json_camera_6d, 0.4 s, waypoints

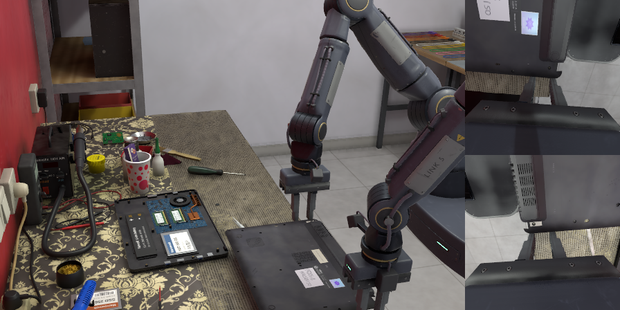R 171 147 1349, -1 93 37, -97 9 -23, 26. L 257 288 1034, -2 90 44, 97 -9 23, 26. Base. Camera 747, 1 -91 -41
{"right": {"position": [0.171, 0.147, 1.349], "rotation": [0.247, 0.361, -0.899, -0.969, 0.087, -0.231], "gripper": 0.026}, "left": {"position": [0.257, 0.288, 1.034], "rotation": [-0.245, -0.430, 0.869, 0.969, -0.087, 0.231], "gripper": 0.026}, "base": [0.000, 0.000, 0.000]}

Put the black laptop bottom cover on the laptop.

{"right": {"position": [0.171, 0.148, 1.345], "rotation": [0.253, 0.346, -0.903, -0.967, 0.086, -0.238], "gripper": 0.026}, "left": {"position": [0.255, 0.286, 1.038], "rotation": [-0.245, -0.443, 0.863, 0.969, -0.083, 0.233], "gripper": 0.026}, "base": [0.001, -0.002, 0.000]}
